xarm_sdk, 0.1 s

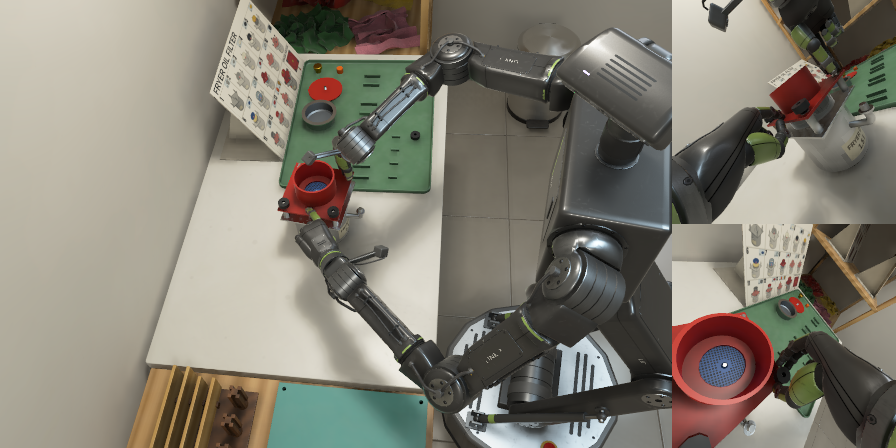R 563 -144 926, 0 0 -100, 50 -87 0, 25, tips 13 26 124, 24 65 125, 6 67 125, -10 40 64, -21 39 57. L 592 31 874, 41 -41 -81, -59 56 -58, 0, tips 33 -78 95, 29 -111 121, 5 -40 64, -10 -38 58, -22 -37 55. Base. Camera 199 757 2087, 24 -52 -82, -95 -29 -9
right.set_servo_cartesian([562.6, -143.6, 926.4, -179.9, 0.2, 29.8])
right.set_gripper_position(225)
right.move_thumb(12.8, 25.5, 123.6)
right.move_index(23.5, 65.2, 124.6)
right.move_middle(6.0, 66.6, 125.1)
right.move_ring(-9.9, 40.3, 63.7)
right.move_little(-21.2, 39.3, 57.0)
left.set_servo_cartesian([591.6, 30.8, 874.3, -144.5, -0.4, -133.9])
left.set_gripper_position(0)
left.move_thumb(32.7, -78.1, 94.6)
left.move_index(29.3, -110.6, 121.0)
left.move_middle(5.5, -40.0, 63.6)
left.move_ring(-9.8, -38.0, 58.4)
left.move_little(-22.3, -37.4, 54.7)
base.move(0.0, 0.0, 0.0)

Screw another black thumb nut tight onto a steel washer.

right.set_servo_cartesian([560.8, -144.9, 926.3, -179.3, 0.1, 56.8])
right.set_gripper_position(229)
right.move_thumb(12.8, 25.1, 123.6)
right.move_index(23.8, 65.6, 124.5)
right.move_middle(6.1, 66.6, 124.9)
right.move_ring(-9.9, 40.3, 63.8)
right.move_little(-20.8, 39.3, 57.1)
left.set_servo_cartesian([591.3, 31.4, 870.7, -145.5, -0.2, -133.9])
left.move_thumb(32.7, -78.0, 94.6)
left.move_index(28.3, -103.7, 123.0)
left.move_middle(5.4, -40.0, 63.5)
left.move_ring(-9.8, -38.1, 58.2)
left.move_little(-22.0, -37.6, 55.0)
base.move(-0.1, 0.2, 0.0)
